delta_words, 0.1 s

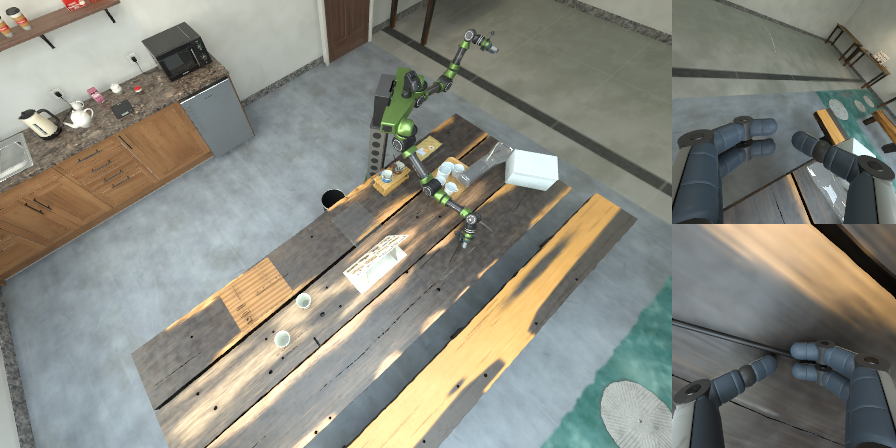R 764 1851 781, 0 100 -1, 22 1 98, 13, tips 0 -15 128, 12 15 130, -12 15 131. L 1096 1318 2060, 86 51 -5, 17 -37 -92, 14, tips 0 16 129, 12 -15 131, -12 -15 131. Base. Camera 1850, -6 89 46, 100 6 0

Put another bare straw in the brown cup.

R down 3 away 1 tipaway 0 open 1t500499502i500501501m500499500 L right 0 tipaway 0 open 1t500501500i500500500m500500500 B500500500
